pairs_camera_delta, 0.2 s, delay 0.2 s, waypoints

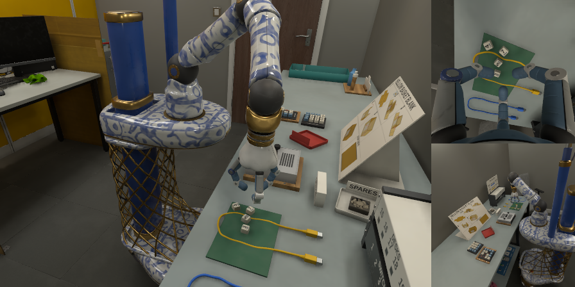R 95 123 683, -3 87 49, 87 27 -42, 35, tips 0 -25 133, 22 13 133, -22 13 132. Base. Camera 521, 2 -88 -48

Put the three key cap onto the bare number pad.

position x=-15 y=+52 z=-11 rotation rx=-1.1 ry=+5.2 rz=+2.5 thumb thumb_x=+0 thumb_y=+1 thumb_z=+0 index index_x=+0 index_y=+0 index_z=+0 middle middle_x=+0 middle_y=+0 middle_z=+0 | base forward=-1 left=+0 turn_left=+0.0
